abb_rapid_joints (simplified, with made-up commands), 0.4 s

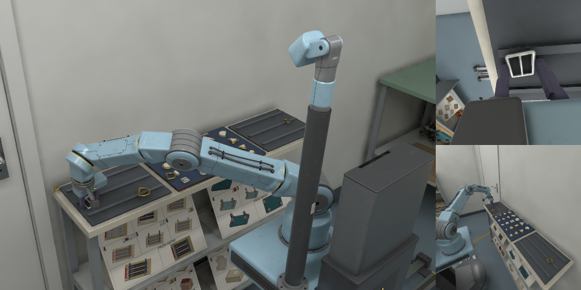R joints -56 64 -26 51 -2 71 12, 572 499 864, 20 -1 -98, 12 -99 3, 41. Torso joints 478. Base. Camera -662 1002 1847, 65 -56 -51, -64 -77 3
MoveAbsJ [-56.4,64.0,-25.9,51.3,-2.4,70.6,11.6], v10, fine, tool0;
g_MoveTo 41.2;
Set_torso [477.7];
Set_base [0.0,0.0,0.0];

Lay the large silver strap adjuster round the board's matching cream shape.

MoveAbsJ [-56.4,63.7,-26.0,51.2,-2.6,71.1,11.5], v10, fine, tool0;
g_MoveTo 32.6;
